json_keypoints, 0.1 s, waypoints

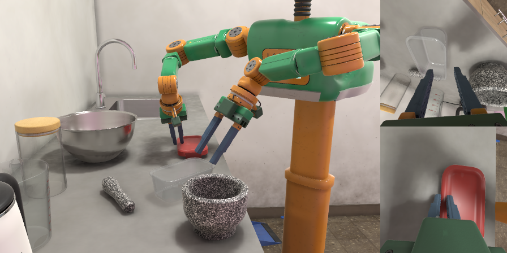R 185 -343 36, -40 -23 -89, -70 70 14, 11. L 368 -67 103, 49 -27 -83, 8 96 -27, 40. Camera 960 418 378, -71 -65 -26, -67 74 -1
{"right": {"points": [233.4, -315.1, 142.3, 195.9, -353.6, 33.8, 173.9, -331.8, 38.2]}, "left": {"points": [309.4, -34.2, 202.3, 370.5, -38.1, 94.8, 365.9, -96.0, 111.3]}}

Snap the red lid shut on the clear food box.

{"right": {"points": [234.7, -315.5, 141.9, 195.1, -352.9, 34.1, 175.1, -332.8, 38.2]}, "left": {"points": [305.4, -34.4, 195.7, 373.0, -38.7, 92.1, 366.5, -96.6, 107.8]}}
